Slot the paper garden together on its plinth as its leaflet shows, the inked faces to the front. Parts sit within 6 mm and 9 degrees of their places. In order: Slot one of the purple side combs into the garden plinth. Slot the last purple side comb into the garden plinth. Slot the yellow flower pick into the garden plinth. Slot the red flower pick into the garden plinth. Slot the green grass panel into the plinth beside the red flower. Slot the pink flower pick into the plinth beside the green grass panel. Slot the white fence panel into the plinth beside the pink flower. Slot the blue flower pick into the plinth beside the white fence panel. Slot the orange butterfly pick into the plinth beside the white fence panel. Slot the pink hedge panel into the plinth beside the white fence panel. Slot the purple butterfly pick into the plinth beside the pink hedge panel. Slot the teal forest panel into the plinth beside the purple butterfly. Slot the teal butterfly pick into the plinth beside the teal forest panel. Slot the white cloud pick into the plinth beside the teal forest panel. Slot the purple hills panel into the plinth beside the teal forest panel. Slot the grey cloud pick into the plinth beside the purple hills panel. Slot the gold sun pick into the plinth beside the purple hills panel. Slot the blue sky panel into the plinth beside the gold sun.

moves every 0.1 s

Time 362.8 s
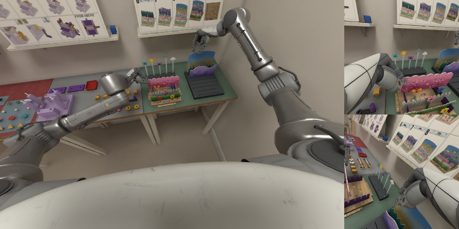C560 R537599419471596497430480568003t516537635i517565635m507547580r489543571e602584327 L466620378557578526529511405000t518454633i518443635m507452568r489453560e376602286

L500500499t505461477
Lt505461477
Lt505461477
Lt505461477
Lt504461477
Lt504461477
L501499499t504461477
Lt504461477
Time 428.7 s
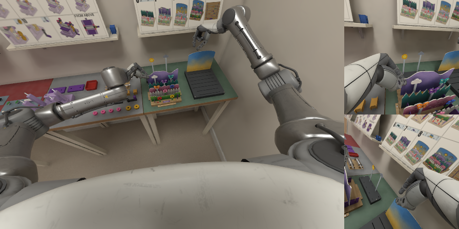C560 R538597426470595506434475570003t516537634i517565635m507547580r489543571e601582329 L464620388558577526527512404000t518453633i518442635m507451568r488453560e373590294

L500510499t504462477e503505499
L500510498t504462477e503505499
L499510498501499499500t504462477e503507497
L499511498t504462477e503509497
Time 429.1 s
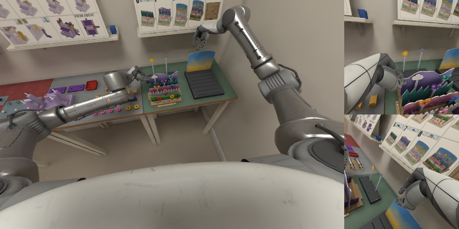C560 R538597426470595506434475570003t516537634i517565635m507547580r489543571e601582328 L464625388558577527528512405000t518453633i518442635m507451568r488453560e374592292

L500508499t504462477e503506499
Lt504462477e503503501
Lt504462477
Lt504462477
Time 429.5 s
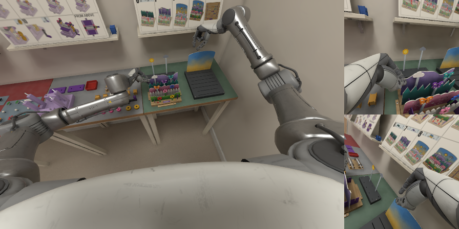C560 R538597426470595506434475570003t516537634i517565635m507547580r489543571e601582328 L464627388558577527528512405000t518453633i518442635m507451568r488453560e375594291

Lt504462477
Lt504462477
Lt504462477
L500501499t504462477
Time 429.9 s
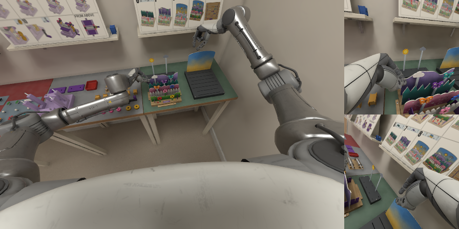C560 R538597426470595506434475570003t516537634i517565635m507547580r489543571e601582328 L464627388558577527528512405000t518453633i518442635m507451568r488453560e375594291

L500504499t504462477
L500506498t504462477i509541472
L499507499t504462477
L499505499t504462477
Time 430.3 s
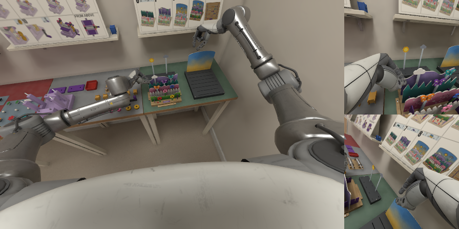C560 R538597426470595506434475570003t516537634i517565635m507547580r489543571e601582328 L464631388558577527528512405000t518453633i518442635m507451568r488453560e375596291

L500502499t504462477
Lt504462477
Lt504462477
Lt504462477
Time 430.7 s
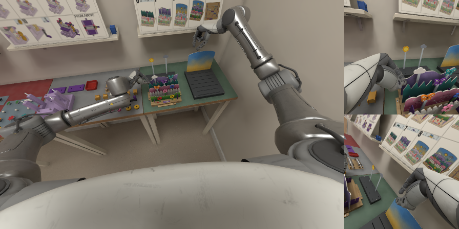C560 R538597426470595506434475570003t516537634i517565635m507547580r489543571e601582328 L464631388558577527528512405000t518453633i518442635m507451568r488453560e376596290

Lt502478490i505525488
Lt500498499i500503499
Lt500501500i500499500
Li500499500
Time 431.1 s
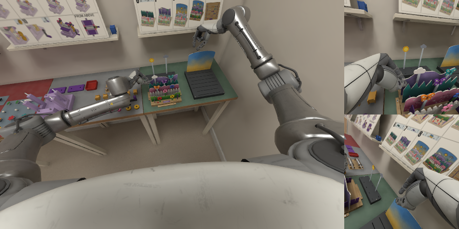C560 R538597426470595506434475570003t516537634i517565635m507547580r489543571e601582329 L464631388558577527528512405000t518456634i518440635m507451568r488453560e376596290

Li500499500
Lt500500499
Lt500503499i500496499
Lt499508500i500494499m500501505r500502505
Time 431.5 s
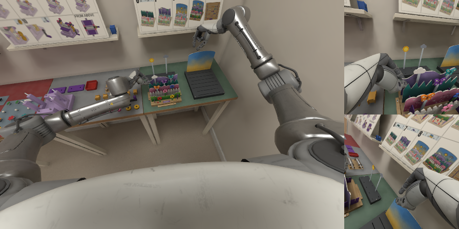C560 R538597426470595506434475570003t516537634i517565635m507547580r489543571e601582328 L464631388558577527528512405000t517457633i518438635m507451568r488453560e376596290

Lt499508501i499494500m500501504r501503507
Lt499505501i499498501m500501508r501503507
R496500499500501500500 L498495498i499501501m500500505r500501506
R487504499501505499500 L493488497t499503501m499499504
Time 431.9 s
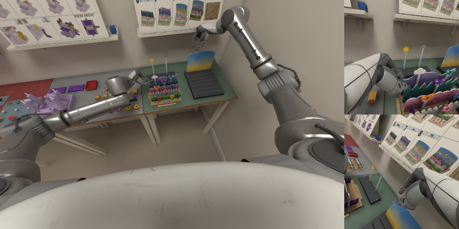C560 R536597426470595506435475571003t516537634i517565635m507547580r489543571e601582328 L463630388558577527528512405003t516463634i517434636m507453576r489456569e375596290

R476508500502509497500 L484482496499503501500m499500502
R465511500503513496500 L474481496497508502500m500500502r500500501
R457511501504516496500 L467484500495512503500t500499500m500500502
R453510501504517496500 L464490508493515503500t500499500m500500502
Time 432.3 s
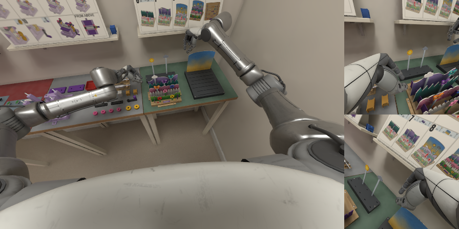C560 R522602428477596515449475582003t516537634i517565635m507547580r489543571e594588330 L452624388558580515515508401004t516464634i517435636m507452578r489456571e366582290

R454507501504517497500 L466493516493516504500
R460503501504515497500 L472495521494515504500m500501501e502431528
R465501501504513497500 L479497522494513503500e515427536
R471501500503511497500e477503502 L481496522495510504500m500500501e524433537
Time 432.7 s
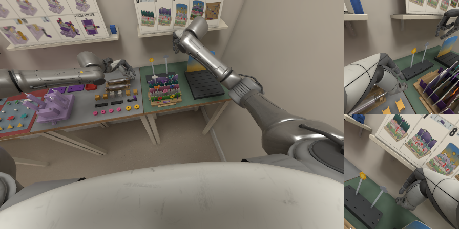C560 R505604429485596523466473590003t516537634i517565635m507547580r489543571e579594332 L441623396556582495493499400003t516464634i517435636m507453580r489456571e366554299

R477503500503509498500e469505503 L484494521497508504500
R481502500502507498500 L489495517497507504500
R482503499502507498500 L494497515497507503500
R481503499502507498500 L494499514497507502500
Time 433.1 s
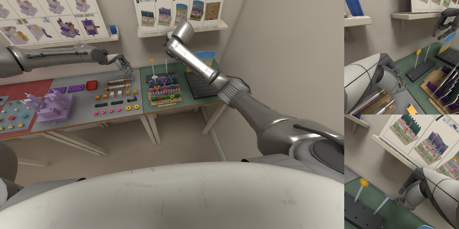C560 R497606429491596527476471593003t516537634i517565635m507547580r489543571e567596333 L436622404552584486483495402004t516464634i517435636m507453580r489456571e374545308

R482506500502507498500 L494499514497507502500
R486505500502506498500 L495499512497506502500
R494503499 L498499506498504502500
R500500498500501500500
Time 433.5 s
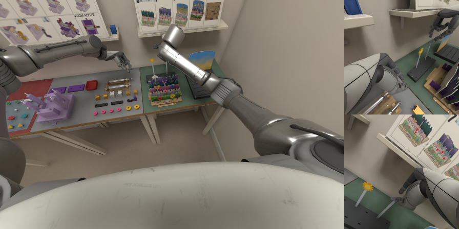C560 R492608430495596529482471594003t516537634i517565635m507547580r489543571e560596332 L434622408549584479475491403004t516464634i517435636m507453580r489456571e379551312

R502498498
hold
hold
hold
L502499499
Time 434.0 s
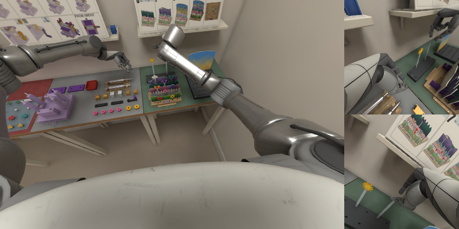C560 R492608430495596529482471594003t516537634i517565635m507547580r489543571e560596333 L434622408549585480476491403004t516464634i517435636m507453580r489456571e379551312

hold
R503499499 L503498498
R504499499 L503498498
hold
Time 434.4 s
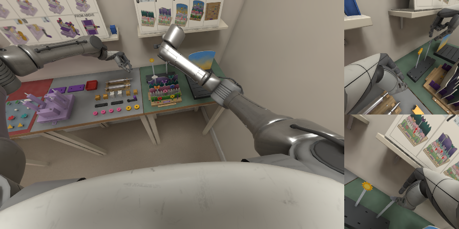C560 R493608430495596529482471594003t516537634i517565635m507547580r489543571e560596333 L434622408549585480476491403004t516464634i517435636m507453580r489456571e379551312

hold
hold
R501505500
R502510501
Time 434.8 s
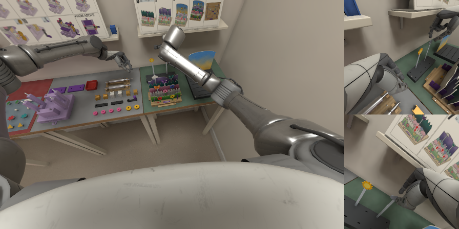C560 R493610430495596529482471594003t516537634i517565635m507547580r489543571e560597332 L434622408549585480476491403004t516464634i517435636m507453580r489456571e379551312

R502512501
R502511500
R501507499
hold
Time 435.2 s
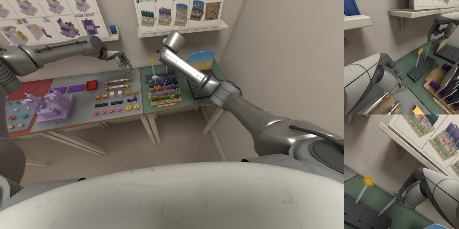C560 R493614431495596529482471594003t516537634i517565635m507547580r489543571e560599331 L434622408549585480476491403004t516464634i517435636m507453580r489456571e379551312

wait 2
Rt500502500i500497500
Rt500503500i500496500
Ri500496500
Rt500503500i500495500
